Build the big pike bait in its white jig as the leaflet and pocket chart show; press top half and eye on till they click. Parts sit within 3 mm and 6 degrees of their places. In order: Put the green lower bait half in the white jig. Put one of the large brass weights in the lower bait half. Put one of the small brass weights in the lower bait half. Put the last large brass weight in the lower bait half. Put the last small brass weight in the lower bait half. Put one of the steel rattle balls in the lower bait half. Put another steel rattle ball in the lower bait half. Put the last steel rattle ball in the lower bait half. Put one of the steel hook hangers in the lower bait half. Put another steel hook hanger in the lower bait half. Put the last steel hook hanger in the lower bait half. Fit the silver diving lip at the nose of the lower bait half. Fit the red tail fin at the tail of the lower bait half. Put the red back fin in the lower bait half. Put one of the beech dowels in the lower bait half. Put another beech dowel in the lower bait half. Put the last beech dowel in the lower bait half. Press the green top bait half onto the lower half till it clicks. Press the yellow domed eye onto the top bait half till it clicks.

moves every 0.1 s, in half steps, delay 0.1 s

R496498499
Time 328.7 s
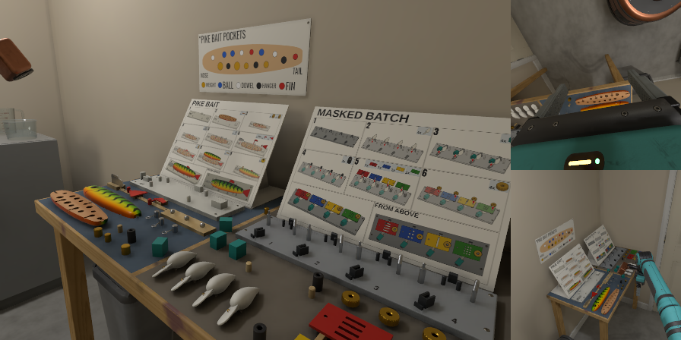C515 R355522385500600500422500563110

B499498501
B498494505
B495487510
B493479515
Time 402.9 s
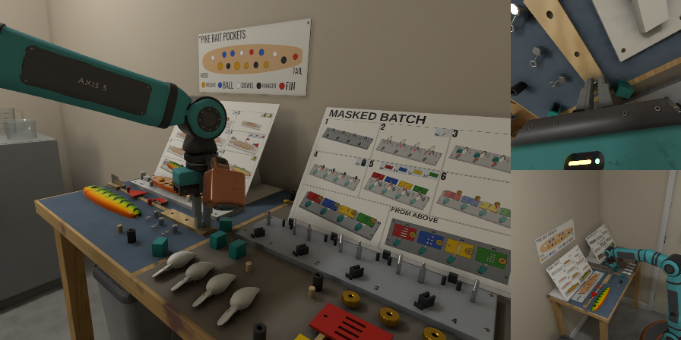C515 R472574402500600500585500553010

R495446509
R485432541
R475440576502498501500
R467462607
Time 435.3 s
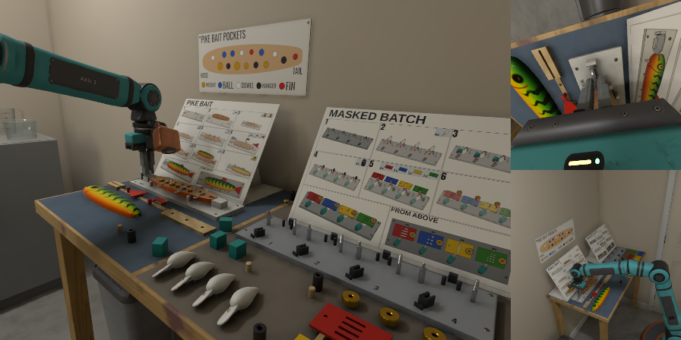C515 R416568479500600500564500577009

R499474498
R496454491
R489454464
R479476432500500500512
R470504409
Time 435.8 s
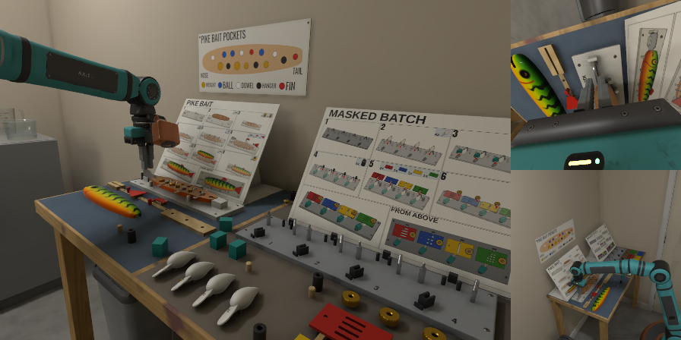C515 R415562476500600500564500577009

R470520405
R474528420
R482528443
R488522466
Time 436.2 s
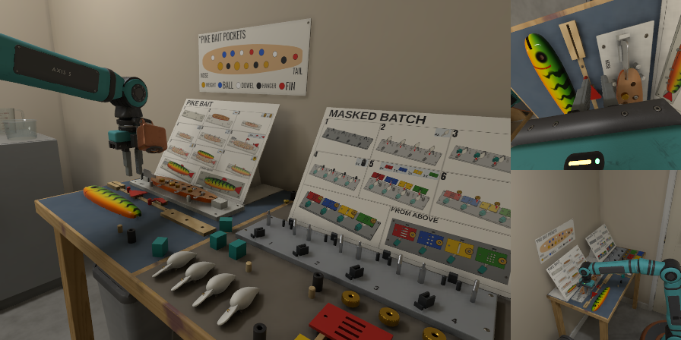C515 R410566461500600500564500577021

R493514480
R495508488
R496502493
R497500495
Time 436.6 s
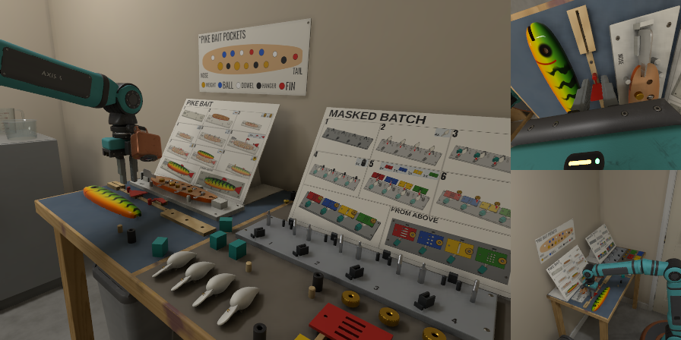C515 R409569458500600500564500577021

hold
hold
R497506497
R497516497502498501500
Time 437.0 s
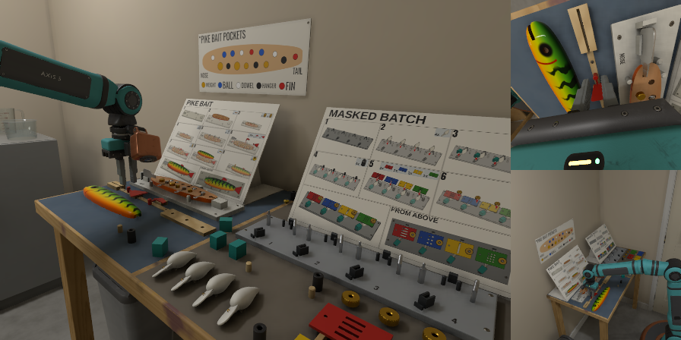C515 R409569457500600500564500577021

R497520497
R499518498
R499510498500500500500
hold
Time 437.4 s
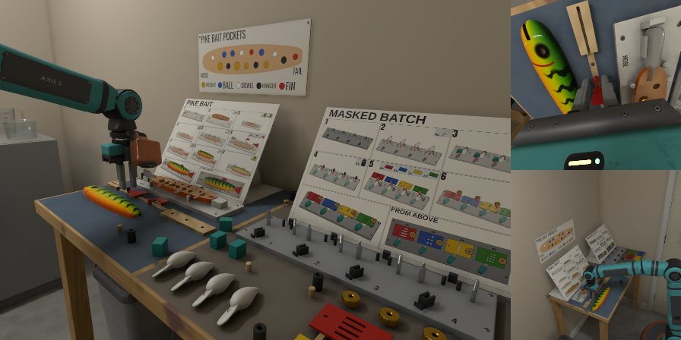C515 R409573457500600501564500577021

R498500499
R498498499500500500479
hold
R499498498
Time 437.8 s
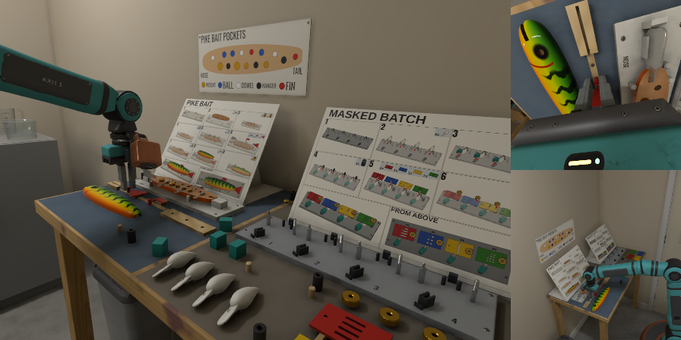C515 R409573457500600500564500577009

hold
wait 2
R503470497
R515444492
R549434480
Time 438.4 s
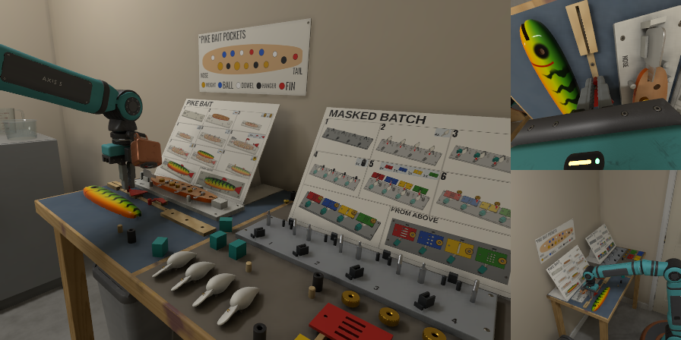C515 R410570457500600500564500577009

R586450465
R615470456
R626482453
R627486451
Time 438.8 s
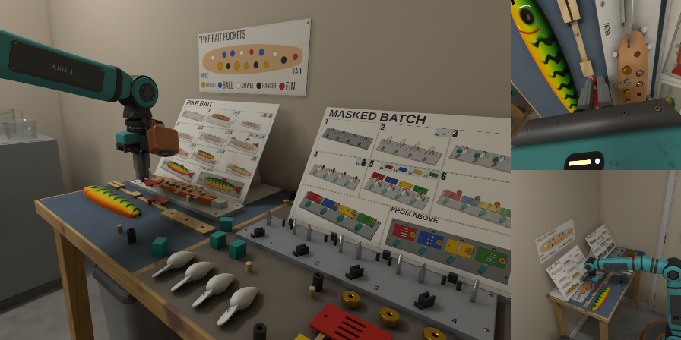C515 R424563452499600501564500577009

R629488452
R629488452
R629490452
R627490451
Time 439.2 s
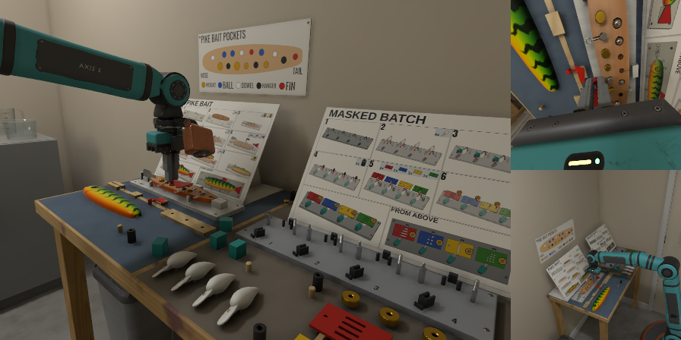C515 R450561443499600501564500577009

R623490452
R604498460
R579508469
R546518481
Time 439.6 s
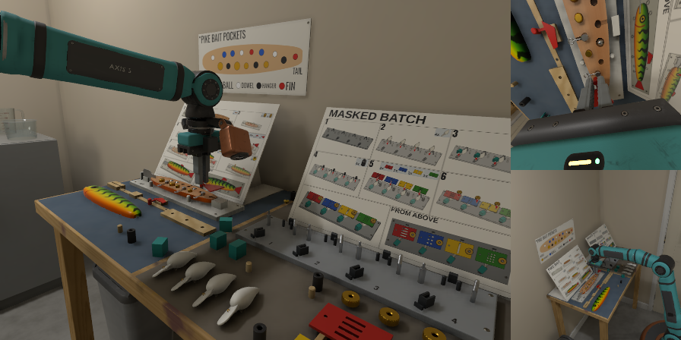C515 R469561435499600501564500577009

R522520489
R507518496
R501512498
R499508498
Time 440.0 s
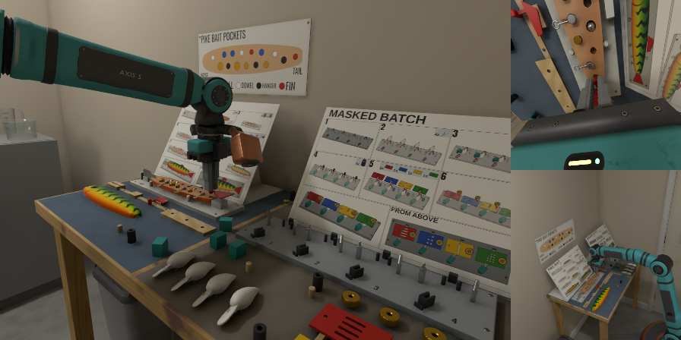C515 R472565434500600500564500577009

hold
R499500498
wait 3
R497498497
R497502497
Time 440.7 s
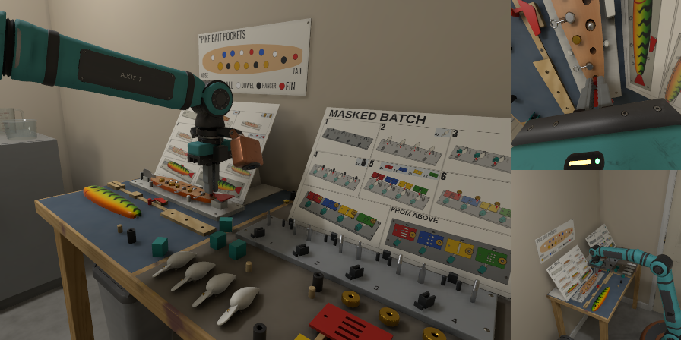C515 R472566434500600500564500577009

R497506497
R498510499
R498510499
R498510499
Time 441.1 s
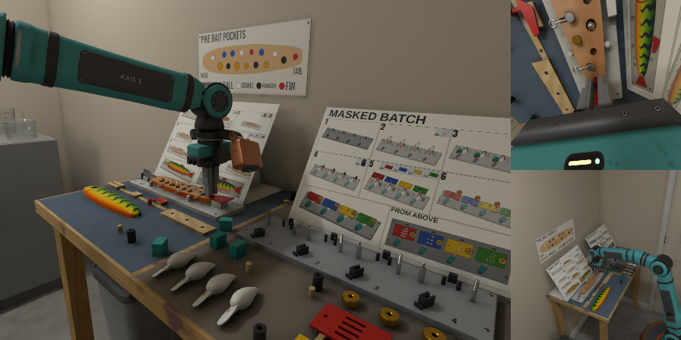C515 R472568434500600500564500577009

R499504498
hold
hold
R499498498500498500510
R499498498500498500506
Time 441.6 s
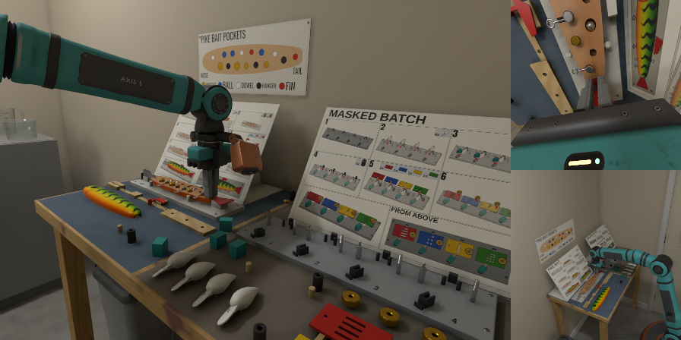C515 R472569434500600500564500577009

hold
hold
hold
hold
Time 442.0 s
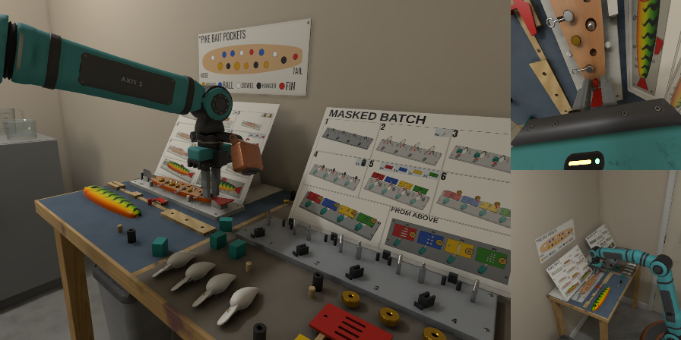C515 R472569434500600500563500578019

hold
hold
R496472499
R488450499
R455448498
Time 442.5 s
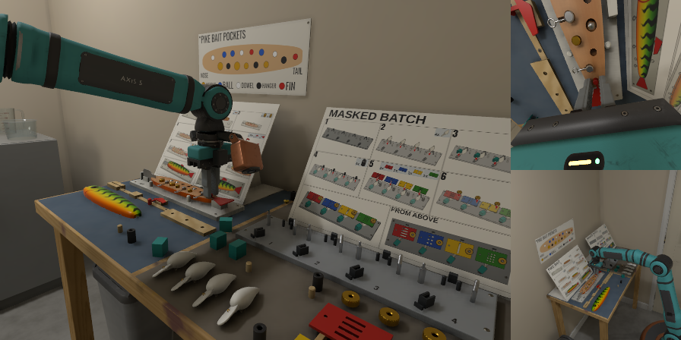C515 R472565434500600500563500578015

R418468499500502500507
R386494501
R374506499
R371514501
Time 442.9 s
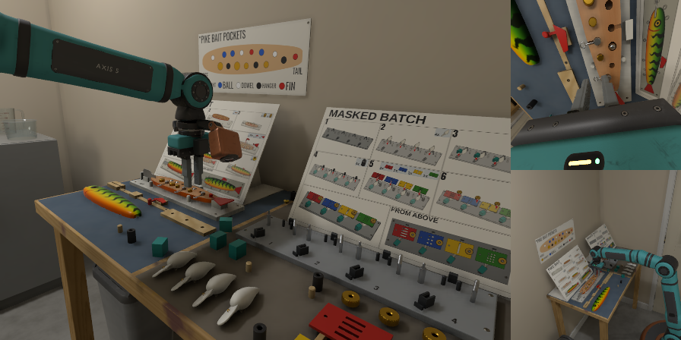C515 R458562435500600500564500577022

R376516500
R395518499
R419522499
R449520499
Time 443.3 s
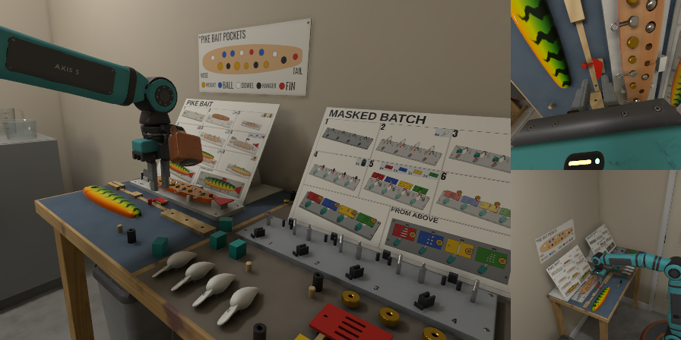C515 R436566435500600500564500577022

R469518500
R484508498
R490504497
hold
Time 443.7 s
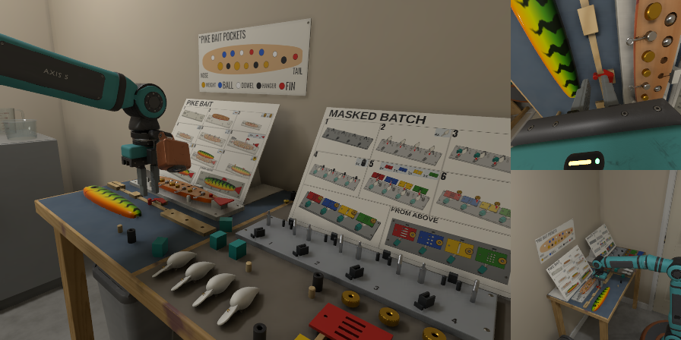C515 R432569435500600500564500577022

hold
hold
R498506499
R496514499500498500500
R496520499
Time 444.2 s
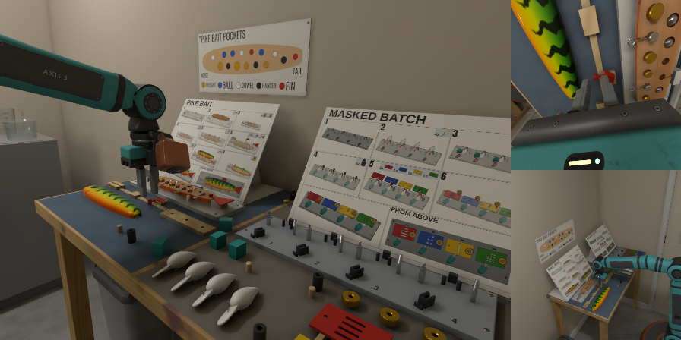C515 R432570435500600500564500577022

R499516498
R499510498
R499506498
hold
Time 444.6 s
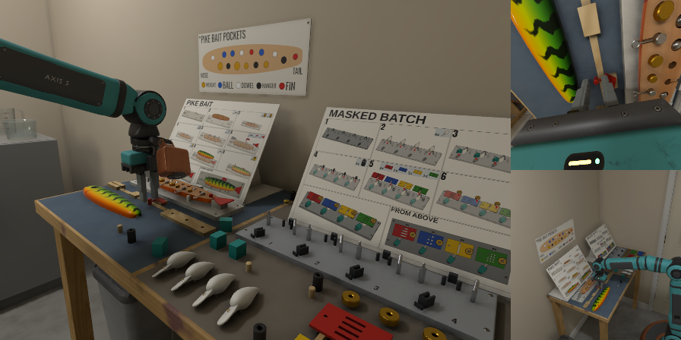C515 R432573435500600500563500578022

hold
hold
R499496498501500498478
hold
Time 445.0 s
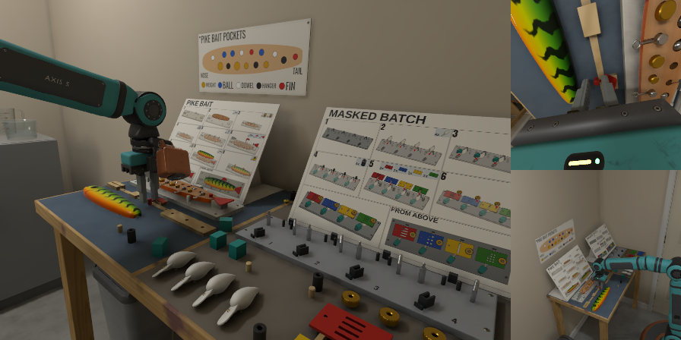C515 R432573435500600500563500578018

hold
hold
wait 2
R501470502
R510446509
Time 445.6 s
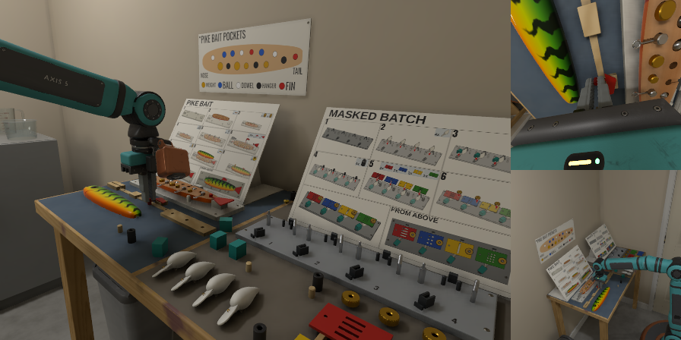C515 R432573435500600500563500578009

R537434533
R564444556
R585462577499502502500
R588474582499504502500
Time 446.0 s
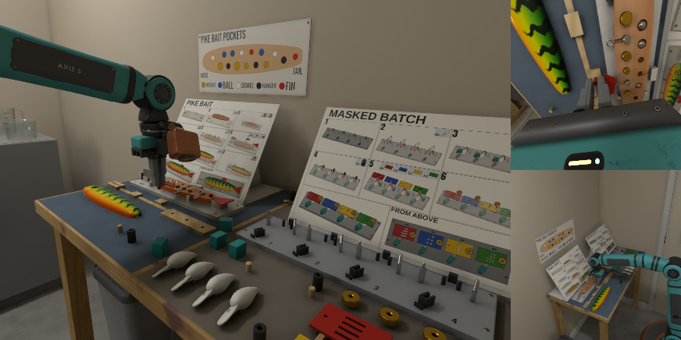C515 R439563442500600500563500578009

R575488568
R556500552
R532512529
R515518514
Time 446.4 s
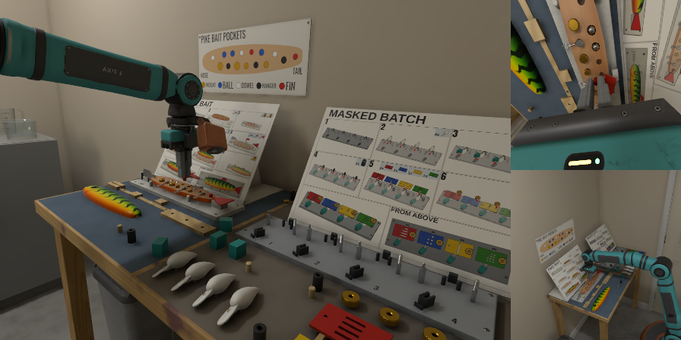C515 R452562454499600500564501577009

R505516503
R500510500
R501506498
R499504498
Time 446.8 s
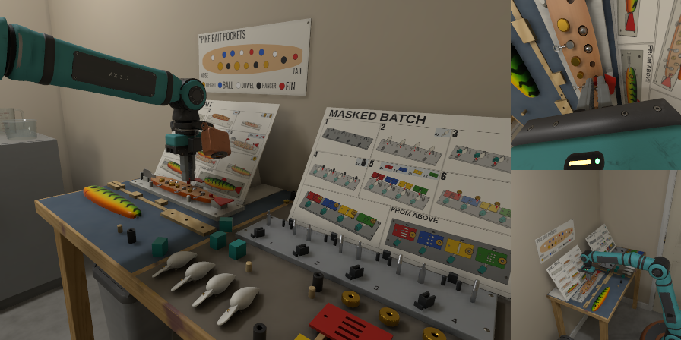C515 R453565455500600500564500577009

hold
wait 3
R496498499
R496500499501502498500
R496504499
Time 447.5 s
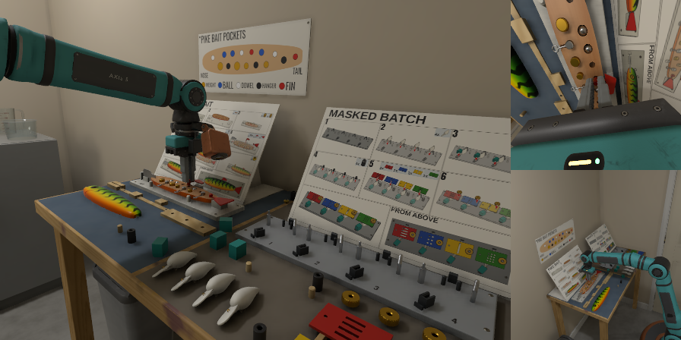C515 R453566455500600500564500577009

R499508498
R499510498
R501512498
R498510499
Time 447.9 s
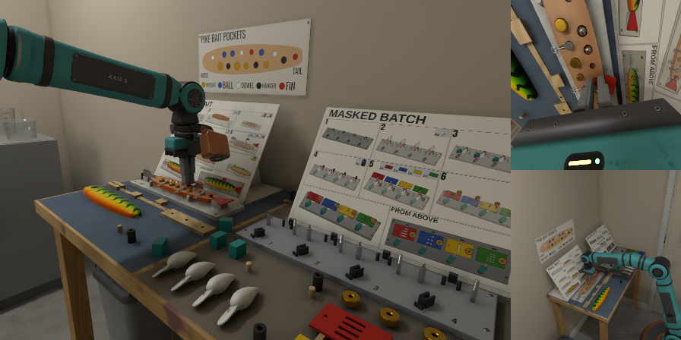C515 R453567455500600500565500576009

hold
hold
hold
R499498498500500500510
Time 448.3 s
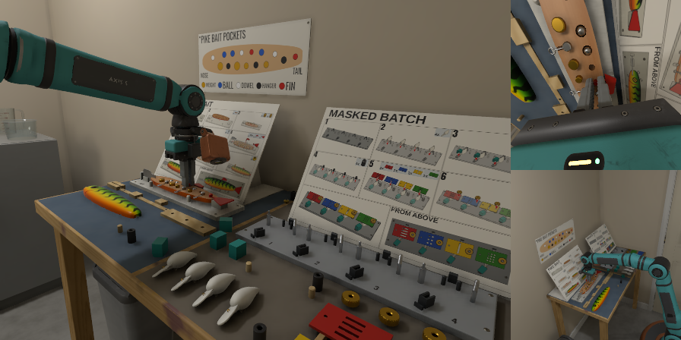C515 R453568455501600500565500576009

R499498498502500501506
hold
R499496498
hold
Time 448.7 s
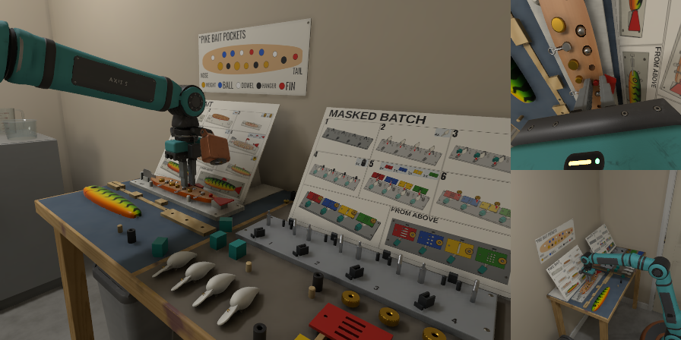C515 R453569455500600501565499576015

hold
R499470498
R495448488
R482444458
R467464421500500500506
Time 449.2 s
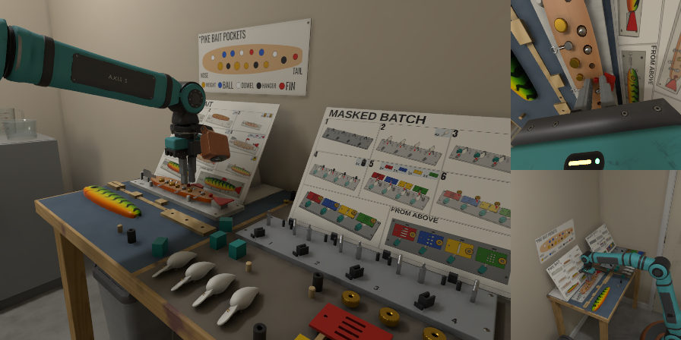C515 R453565454500600501565499576015

R456488393
R453500382
R452508379498498499500
R452510379
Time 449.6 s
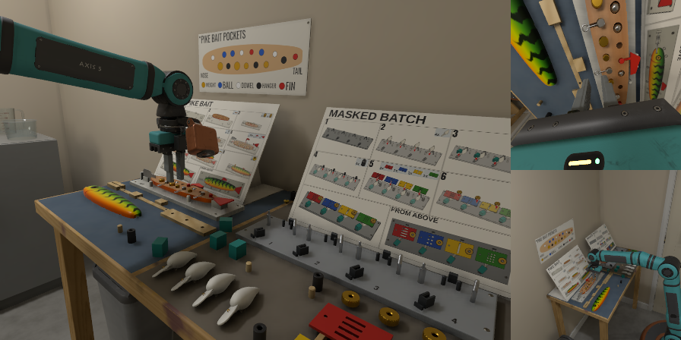C515 R447561439500600501565499576021

R450510379
R450510379
R450510379
R452512384
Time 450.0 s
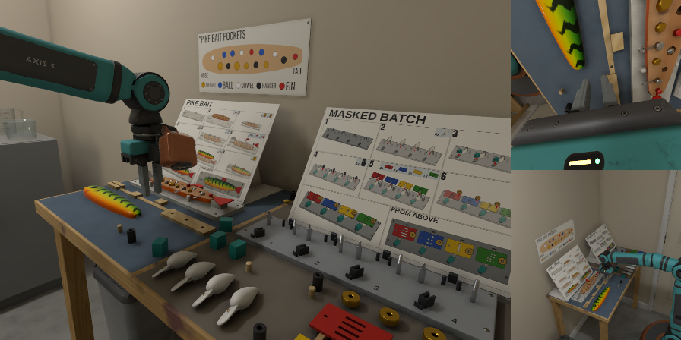C515 R437564415500600500564499576021

R460516402
R470522426
R481524454
R489520472
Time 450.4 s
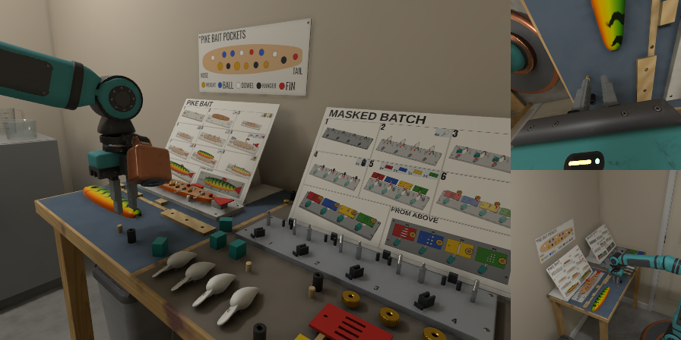C515 R431567400500600500564499576021

R493512486
R496504493
hold
hold
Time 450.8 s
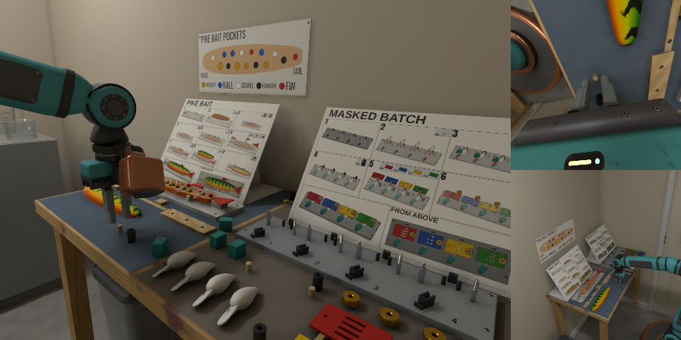C515 R429570397500600500564500576021

R499498498
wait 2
R499506498
R499516498
R499522498
R498518499
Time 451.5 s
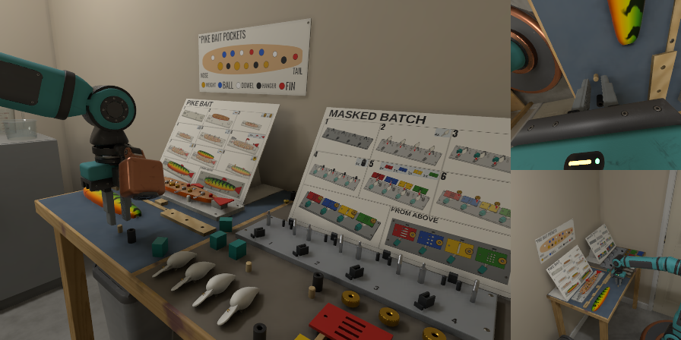C515 R429572396500600500564500576021

R498510499
R499504498
hold
R499500498
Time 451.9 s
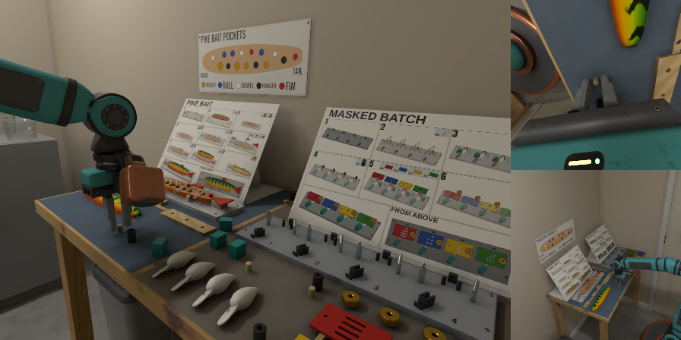C515 R429574397500600500564500576021

R498498499502500501479
hold
hold
hold
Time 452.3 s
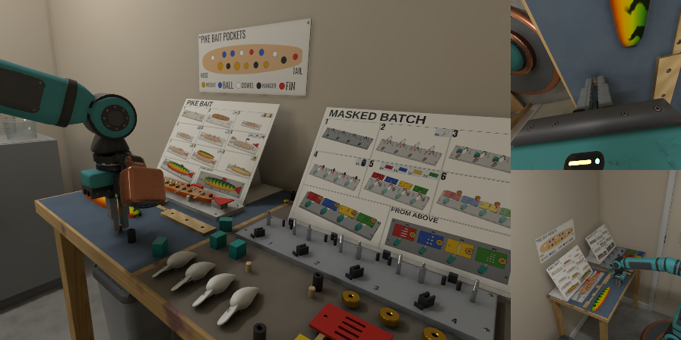C515 R429574397500600500564500576009

R499498498
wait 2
R498470501
R497444510
R498434545
R499446582
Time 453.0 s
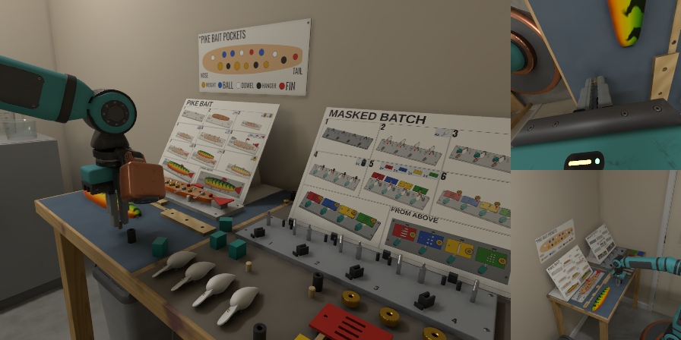C515 R429571397500600501564499576009

R500466616
R499480628
R498486632
R497490634
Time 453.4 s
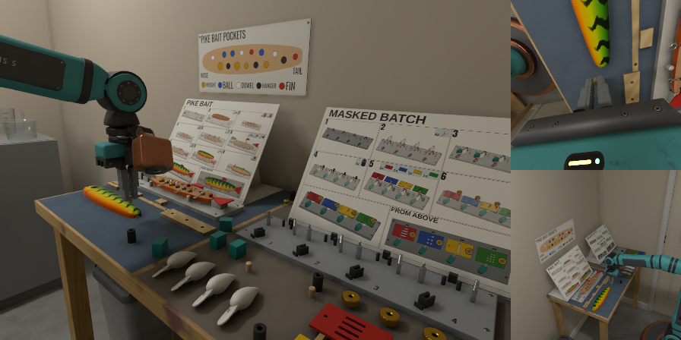C515 R430563414500600500564500576009

R497490634
R497490634
R497490634
R498490632
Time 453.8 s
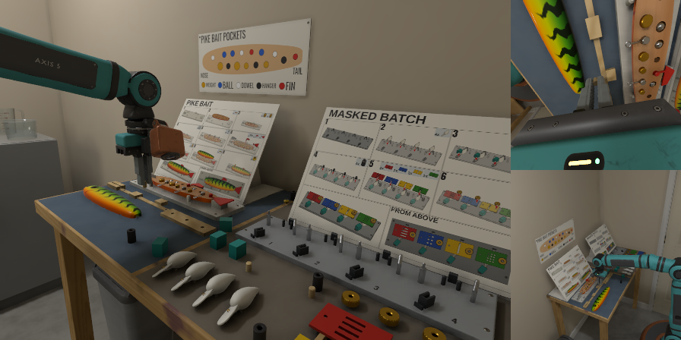C515 R429562441500600500564500576009

R498490632
R500492624
R497502603
R499512574
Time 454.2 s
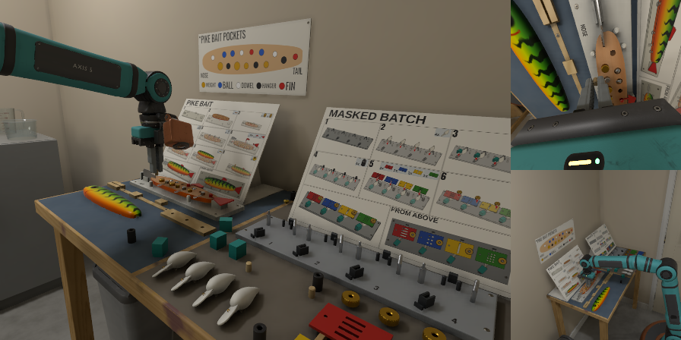C515 R430560464500600500564500576009

R497518541
R500520516
R499516504500500500500
R498512499
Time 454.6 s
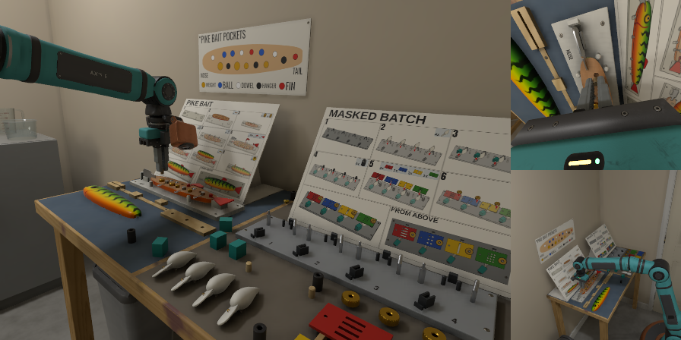C515 R429564472500600500564500577009

hold
R499504498
R499500498
hold
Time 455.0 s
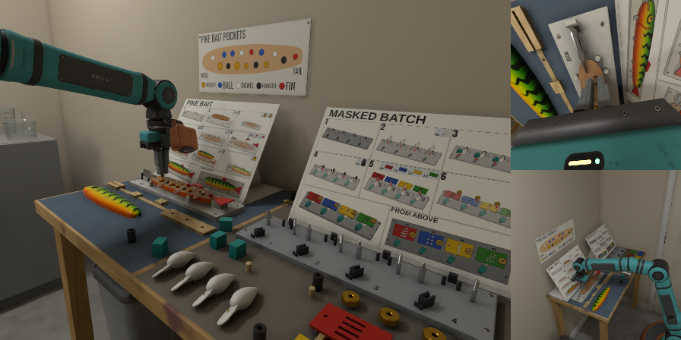C515 R429566472500600500564500577009

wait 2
R499498498
R499500498
R498504499
R498508499
R496510499
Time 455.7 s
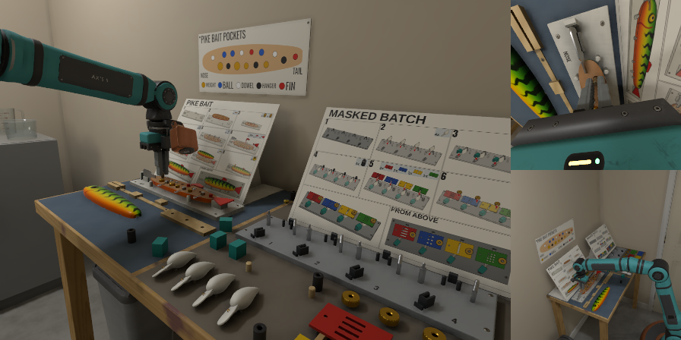C515 R429567472500600500564500577009

R499512498
R499508498
hold
hold
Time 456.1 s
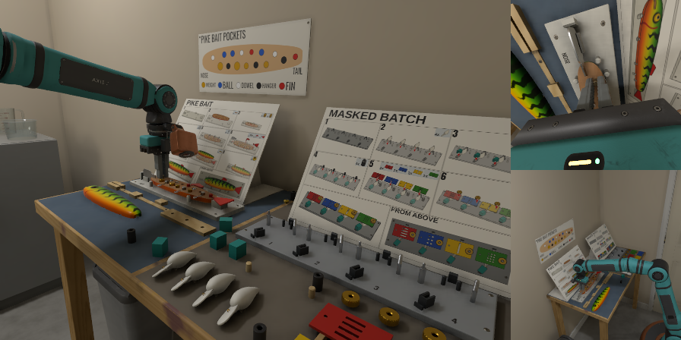C515 R429569472500600500564500577009

R499496498500498500510
R499496498500498500506
hold
hold
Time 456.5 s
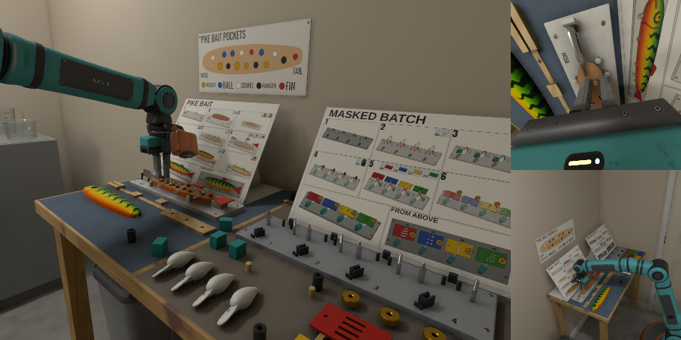C515 R429569472500600500564500577015

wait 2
R499470496
R503446488
R524442457
R546462421500500500507
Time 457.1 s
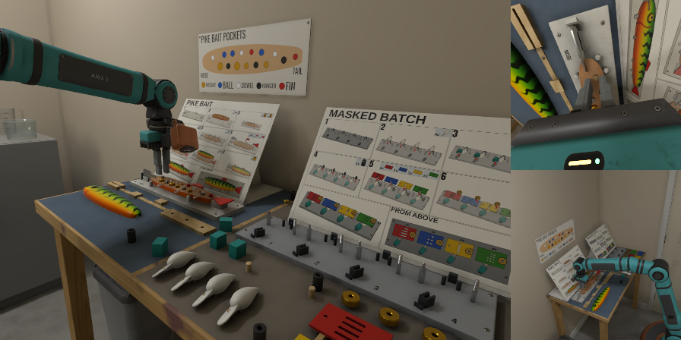C515 R430562470500600500564500577015

R565486395
R572498387
R572502385
R573504383
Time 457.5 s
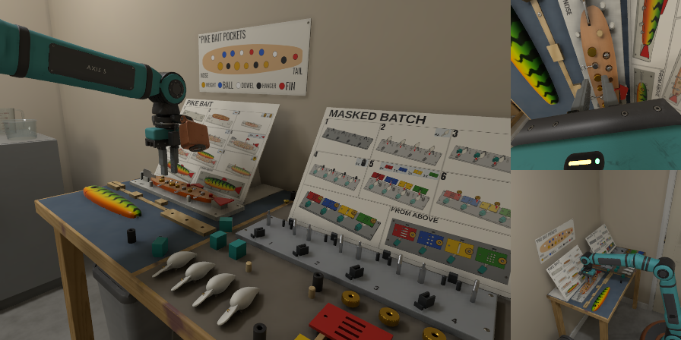C515 R441561454499600500564500577022

R573502383
R573502383
R572502385
R571502382
